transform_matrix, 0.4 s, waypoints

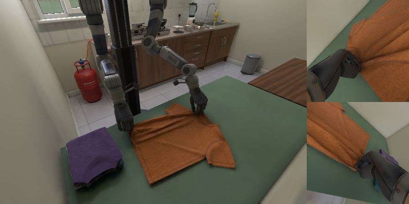R 508 -271 824, -1 1 -100, 99 -13 -1, 0, tips 13 55 118, 21 56 125, 2 61 125, -12 53 122, -28 56 109. L 609 91 816, 1 0 -100, -99 13 -1, 0, tips 16 -44 122, 21 -59 126, 5 -58 125, -12 -52 122, -28 -53 109. Base. Camera 983 -431 1354, -66 43 -61, 56 83 -2
right matrix: 0.133 0.991 -0.006 0.508 0.991 -0.133 0.006 -0.271 0.005 -0.007 -1.000 0.824; gripper: 0.000; thumb: 0.013 0.055 0.118; index: 0.021 0.056 0.125; middle: 0.002 0.061 0.125; ring: -0.012 0.053 0.122; little: -0.028 0.056 0.109
left matrix: -0.126 -0.992 0.008 0.609 -0.992 0.126 -0.003 0.091 0.002 -0.009 -1.000 0.816; gripper: 0.000; thumb: 0.016 -0.044 0.122; index: 0.021 -0.059 0.126; middle: 0.005 -0.058 0.125; ring: -0.012 -0.052 0.122; little: -0.028 -0.053 0.109
base: 0.000 0.000 0.000

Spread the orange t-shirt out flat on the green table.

right matrix: 0.132 0.991 -0.007 0.509 0.991 -0.132 0.005 -0.271 0.004 -0.008 -1.000 0.846; thumb: 0.021 0.078 0.103; index: 0.020 0.034 0.115; middle: 0.004 0.049 0.120
left matrix: -0.125 -0.992 -0.001 0.608 -0.992 0.125 0.001 0.092 -0.001 0.001 -1.000 0.810; thumb: 0.022 -0.079 0.101; index: 0.020 -0.033 0.114; middle: 0.005 -0.045 0.119
